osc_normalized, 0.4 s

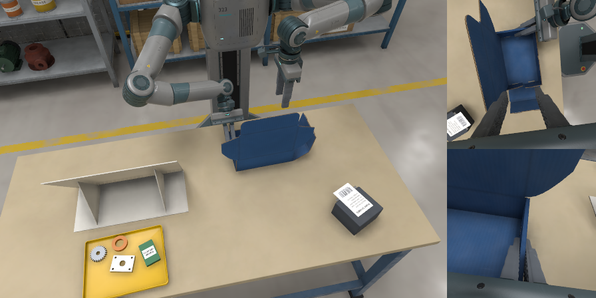R 556 -109 33, 67 1 -74, 2 -100 0, 8. L 569 72 300, -2 0 -100, -100 -1 2, 56. Base. Camera 1367 -257 1068, -62 9 -78, 18 98 -4

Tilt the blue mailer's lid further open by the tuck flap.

[0.002, -0.002, -0.001, 0.000, 0.000, 0.000, 0.99, 0.412, -0.419, 0.117, 0.003, 0.073, -0.004, 0.12, 0.000, 0.000, 0.000]
